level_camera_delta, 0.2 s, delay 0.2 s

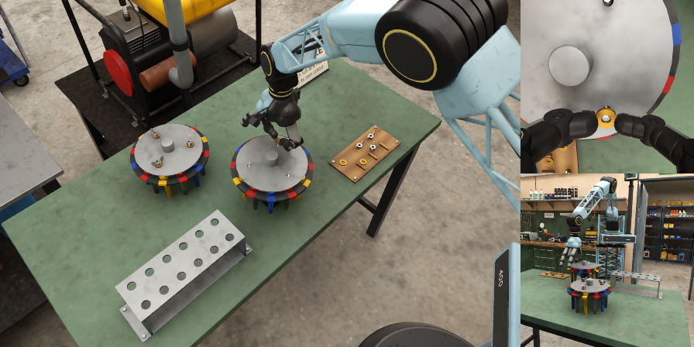R 49 865 755, 0 100 0, -65 0 76, 15, tips 0 -21 158, 30 110 168, 0 17 160, -30 110 168. Base. Camera 1036, 0 80 59, 100 0 0

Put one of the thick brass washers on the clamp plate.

R500515500500500500485t500502499i500500500m500497499r500500500 B500500500
